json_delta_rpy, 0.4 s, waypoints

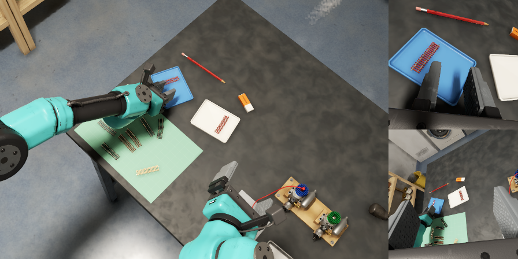R 660 -266 408, 91 7 -40, -10 -91 -40, 94. L 899 78 64, 84 -20 -50, -17 -98 12, 32. Camera 376 -253 1234, 37 15 -92, 54 -84 8

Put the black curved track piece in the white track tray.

{"right": {"position": {"x": 0.1, "y": -0.1, "z": 0.1}}, "left": {"position": {"x": -62.4, "y": -31.5, "z": -2.5}, "rotation": {"roll": 4.1, "pitch": 3.6, "yaw": 27.3}}}
